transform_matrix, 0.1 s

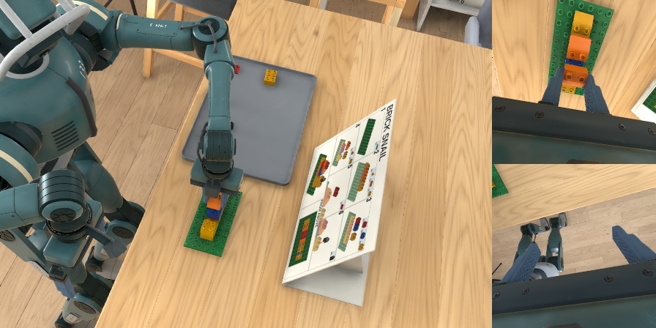R 325 -354 326, 0 0 -100, 0 -100 0, 110. L 465 -22 95, 1 0 -100, 100 2 1, 31. Base. Camera 645 -718 1241, -10 58 -81, 96 28 8
right matrix: 1.000 0.000 0.000 0.325 0.000 -1.000 0.000 -0.354 0.000 0.000 -1.000 0.326; gripper: 0.110
left matrix: -0.017 1.000 0.005 0.465 1.000 0.017 -0.003 -0.022 -0.003 0.005 -1.000 0.095; gripper: 0.031
base: 0.000 0.000 0.000

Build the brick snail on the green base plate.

left matrix: -0.020 1.000 0.006 0.464 1.000 0.020 -0.004 -0.022 -0.004 0.006 -1.000 0.093; gripper: 0.000
